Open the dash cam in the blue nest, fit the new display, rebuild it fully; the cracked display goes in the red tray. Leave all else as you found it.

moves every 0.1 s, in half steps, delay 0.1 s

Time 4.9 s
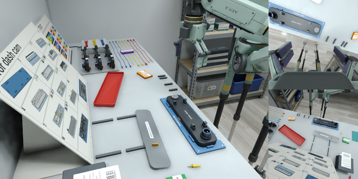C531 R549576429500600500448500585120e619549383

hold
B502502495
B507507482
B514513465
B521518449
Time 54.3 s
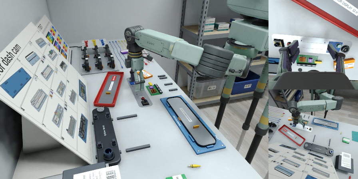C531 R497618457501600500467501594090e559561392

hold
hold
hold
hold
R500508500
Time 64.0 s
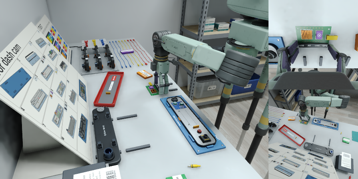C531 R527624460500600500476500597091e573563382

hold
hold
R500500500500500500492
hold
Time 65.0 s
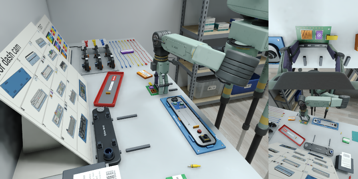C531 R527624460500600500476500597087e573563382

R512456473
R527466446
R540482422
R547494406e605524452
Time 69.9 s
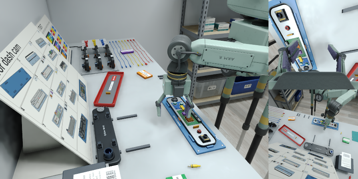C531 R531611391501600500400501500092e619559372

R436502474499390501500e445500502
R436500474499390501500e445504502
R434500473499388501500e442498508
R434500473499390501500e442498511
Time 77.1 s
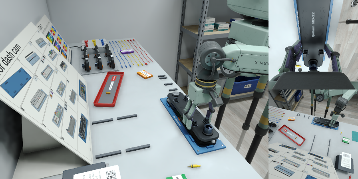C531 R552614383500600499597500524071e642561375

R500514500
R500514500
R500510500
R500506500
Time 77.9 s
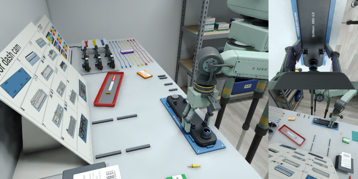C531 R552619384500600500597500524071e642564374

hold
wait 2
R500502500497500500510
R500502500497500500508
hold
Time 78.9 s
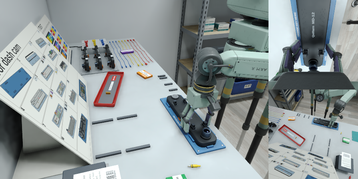C531 R552619384500600500597500524079e641564374

R492478537500498500500
R488484547500498500487
R489492540
R492498528500500500474
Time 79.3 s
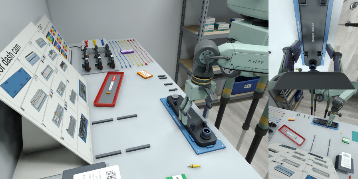C531 R551615389500600500597500524079e639560375

R493502527
R495502526500500500473e487502496
R493502524e487512490
R495506520e487520487
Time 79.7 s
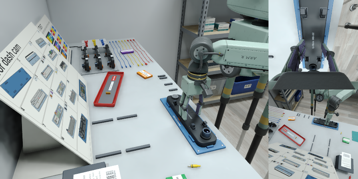C531 R549614396500600499597500525048e636559374

R497510509e490526487
R499510501e496522490
R500506500
hold
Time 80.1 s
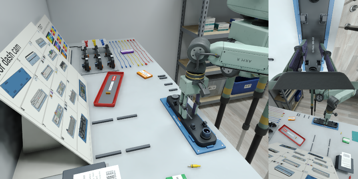C531 R548616399500600500597500525038e634563372

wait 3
R500512500
R500518500
R500526500
R500532500
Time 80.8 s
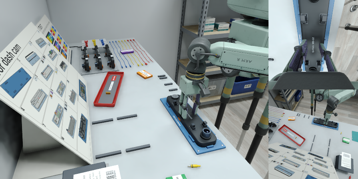C531 R548616399499600499597501525038e634564372

hold
hold
hold
R503506500
R506482500501500499513
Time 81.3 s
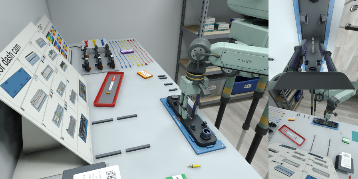C531 R548616399499600499597501525039e634564372

R513466501
R518456501500500500528
R521462501
R524466501500500500530
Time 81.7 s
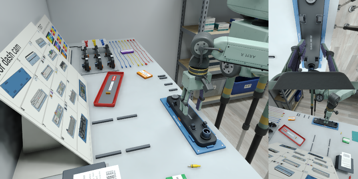C531 R551610399500600500597500525054e637561374

R528466500
R528468500501500499528
R527468501
R524470501
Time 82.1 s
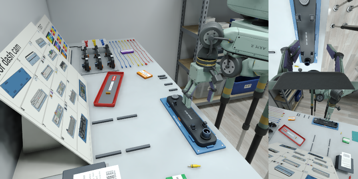C531 R556603399500600500597500525089e642559376

R517482500
hold
hold
hold
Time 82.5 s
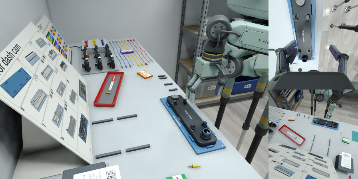C531 R560599399500600500597500525100e645558377

hold
hold
hold
hold
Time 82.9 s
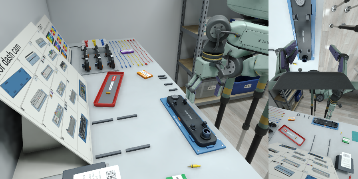C531 R560599399500600500597500525100e645558377

hold
hold
hold
hold
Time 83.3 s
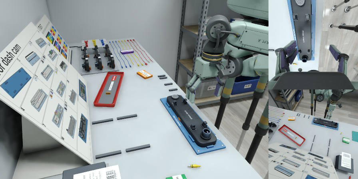C531 R560599399500600500597500525100e645558377

done
